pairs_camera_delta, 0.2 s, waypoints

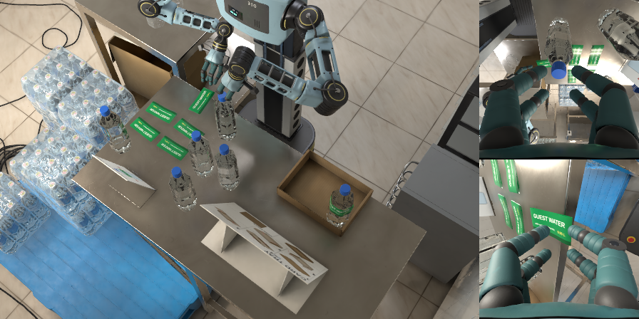R -125 -327 2211, -31 87 38, 39 -25 88, 22, tips 19 -19 130, 19 19 130, -19 19 130, -19 -19 130. L -34 -239 1839, -19 29 94, -61 72 -34, 30, tips 19 23 131, 19 -23 131, -19 -23 131, -19 23 131. Base. Camera 1840, -5 -47 -88

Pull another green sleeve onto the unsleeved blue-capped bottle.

R: position x=+5 y=+3 z=+19 rotation rx=-16.6 ry=-8.0 rz=+4.6 grip=+1 thumb thumb_x=+0 thumb_y=-2 thumb_z=+1 index index_x=+0 index_y=+1 index_z=+1 middle middle_x=+0 middle_y=+1 middle_z=+1 ring ring_x=+0 ring_y=-1 ring_z=+1 | L: position x=+0 y=+0 z=+0 rotation rx=-0.1 ry=+0.0 rz=+0.0 thumb thumb_x=+0 thumb_y=+0 thumb_z=+0 index index_x=+0 index_y=+0 index_z=+0 middle middle_x=+0 middle_y=-1 middle_z=+1 ring ring_x=+0 ring_y=+0 ring_z=+0 | base forward=+0 left=+0 turn_left=+0.0
